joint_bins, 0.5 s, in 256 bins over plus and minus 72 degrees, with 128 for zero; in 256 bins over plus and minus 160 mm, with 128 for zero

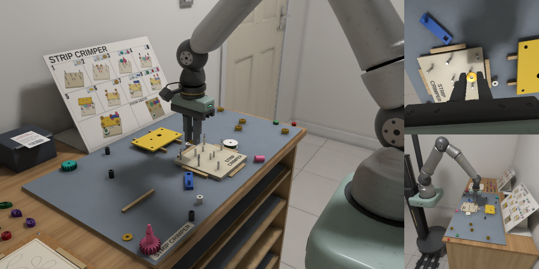R joints 18 32 21 110 -17 41 -72, 522 -6 78, 0 0 -100, 100 -7 0, 18. Torso joints 496. Base. Camera 23 670 486, 51 -74 -43, -82 -57 1

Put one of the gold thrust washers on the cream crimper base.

130 129 128 130 126 125 123 0 128 128 128 128
